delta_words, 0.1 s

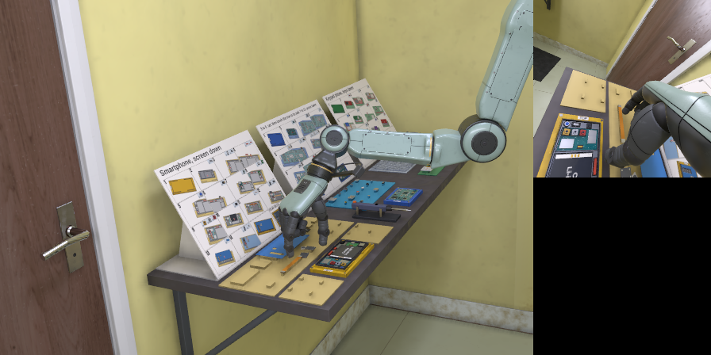R 45 595 1386, 1 100 -2, -83 -1 -55, 53, tips 19 7 149, 20 105 150, 8 53 90, -13 48 80. Base. Camera 649, -2 29 96, 100 9 0

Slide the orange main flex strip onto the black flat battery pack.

R left 14 near 4 ccw 9 open 1t500500500i500500500m500500500r500500500 B500500500
